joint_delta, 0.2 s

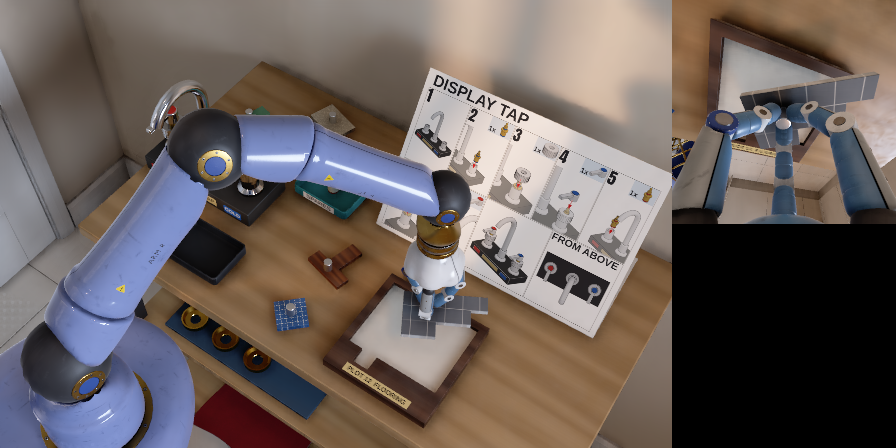R joints 16 42 -31 86 23 58 51, 476 -321 88, -1 -2 -100, -24 -97 2, 8, tips 0 -12 146, 9 6 145, -11 6 145. Torso joints 488. Base. Camera -199 -572 1212, 51 32 -79, 53 -85 0

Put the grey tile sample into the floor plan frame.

R467502478513517498601504t499520488i474485479m525483480 B500500500
